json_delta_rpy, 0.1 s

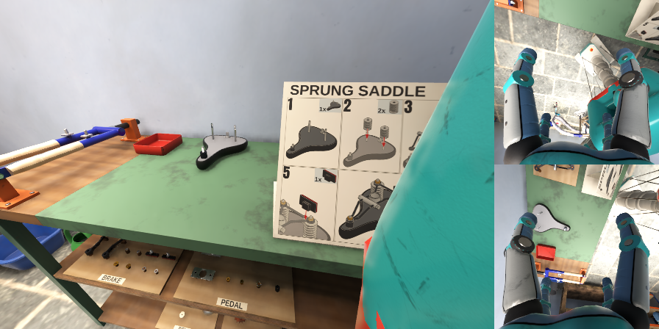R 429 -374 534, 0 0 -100, 0 100 0, 126, tips 0 -73 123, 72 0 123, 0 72 123, -72 0 123. L 419 -9 525, 0 0 -100, 0 -100 0, 126, tips 0 73 123, 73 0 123, 0 -73 123, -73 0 123. Base. Head -49 29. Camera 136 -68 277, 58 -66 -48, -75 -66 0

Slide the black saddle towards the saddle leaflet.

{"right": {"position": {"x": 7.0, "y": 1.3, "z": -1.3}, "rotation": {"roll": 0.0, "pitch": 0.1, "yaw": 1.5}, "thumb": {"thumb_x": 0.0, "thumb_y": 2.0, "thumb_z": 0.0}, "index": {"index_x": -1.0, "index_y": 0.0, "index_z": 0.0}, "middle": {"middle_x": 0.0, "middle_y": -1.0, "middle_z": 0.0}, "ring": {"ring_x": 1.0, "ring_y": 0.0, "ring_z": 0.0}}, "left": {"position": {"x": 0.5, "y": 0.1, "z": -0.1}}, "base": {"forward": 1.7, "left": 0.2, "turn_left": -0.2}}
